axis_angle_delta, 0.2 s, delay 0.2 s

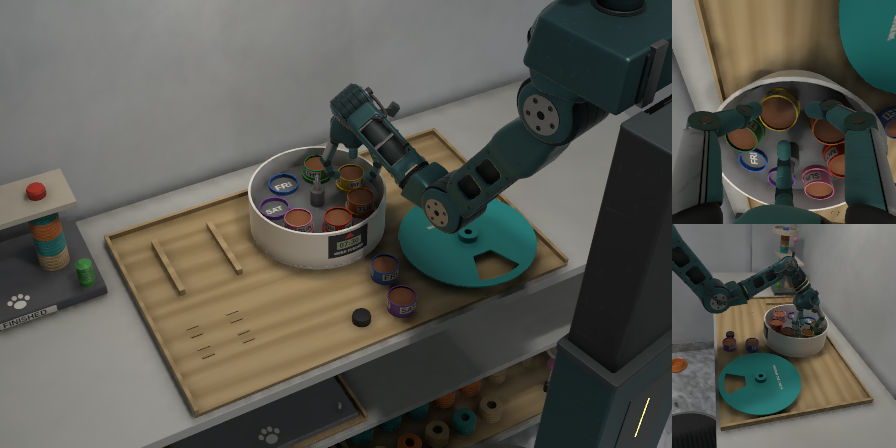R 583 -44 126, 10 -9 -99, -73 67 -13, 59, tips 0 -38 152, 33 19 152, -32 19 152. Base. Camera -566 960 1333, 57 -48 -67, -64 -77 0

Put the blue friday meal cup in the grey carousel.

position: -9.4 3.8 2.3; rotation: 0.97 0.23 0.12 2.7; gripper: 6.7; thumb: 0.0 -0.4 0.0; index: 0.3 0.2 0.0; middle: -0.4 0.2 0.0
base: 0.0 0.0 0.0
